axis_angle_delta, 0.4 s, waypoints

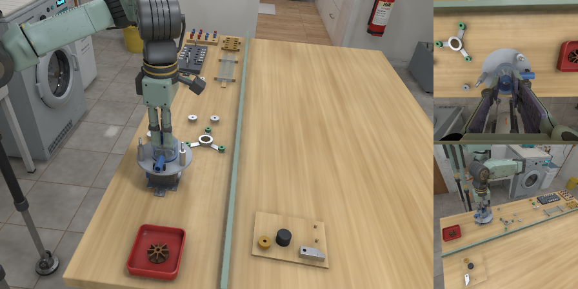R 632 -239 971, 1 1 -100, -29 -96 -1, 22. Camera 616 -852 1413, 17 78 -60, 98 -17 6

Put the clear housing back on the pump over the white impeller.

position: 0.0 0.0 -0.1; rotation: -0.78 0.63 0.02 0.3; gripper: 3.4
